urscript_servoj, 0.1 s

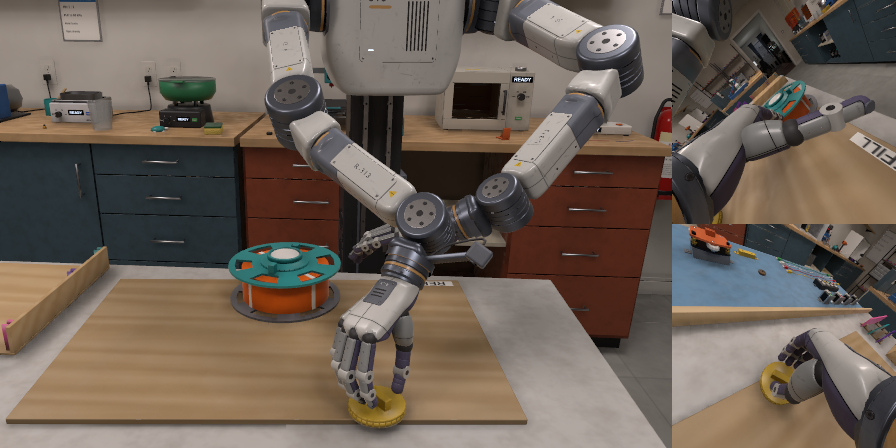R joints 57 2 -76 36 14 -69 112, 724 -138 848, 21 3 -98, 54 -84 9, 35, tips 15 21 125, 21 71 126, 4 71 126, -13 71 122, -28 75 109. L joints 75 17 -122 74 -10 40 65, 435 -61 880, -14 -35 -93, 35 86 -37, 82, tips 120 -12 55, 21 -108 123, 1 -110 125, -13 -120 116, -34 -118 92. Torso joints 820. Base. Camera 1322 -275 1280, -94 12 -33, 12 99 1
servoj([1.0005, 0.0381, -1.3226, 0.6242, 0.2428, -1.2020, 1.9524]) # right
rq_move(163) # right
set_thumb([0.015, 0.021, 0.125]) # right
set_index([0.021, 0.071, 0.126]) # right
set_middle([0.004, 0.071, 0.126]) # right
set_ring([-0.013, 0.071, 0.122]) # right
set_little([-0.028, 0.075, 0.109]) # right
servoj([1.3068, 0.2894, -2.1347, 1.2981, -0.1759, 0.6898, 1.1385]) # left
rq_move(38) # left
set_thumb([0.120, -0.012, 0.055]) # left
set_index([0.021, -0.108, 0.123]) # left
set_middle([0.001, -0.110, 0.125]) # left
set_ring([-0.013, -0.120, 0.116]) # left
set_little([-0.034, -0.118, 0.092]) # left
set_torso([0.820])
set_base([0.000, 0.000, 0.0000])

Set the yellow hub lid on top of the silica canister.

servoj([0.9948, 0.0203, -1.3239, 0.5831, 0.2353, -1.1753, 1.9563]) # right
rq_move(193) # right
set_thumb([0.015, 0.028, 0.125]) # right
set_index([0.021, 0.066, 0.126]) # right
set_middle([0.004, 0.066, 0.126]) # right
set_ring([-0.013, 0.067, 0.122]) # right
set_little([-0.028, 0.071, 0.109]) # right
set_index([0.022, -0.110, 0.122]) # left
set_ring([-0.013, -0.119, 0.116]) # left
set_base([0.000, 0.000, -0.0001])
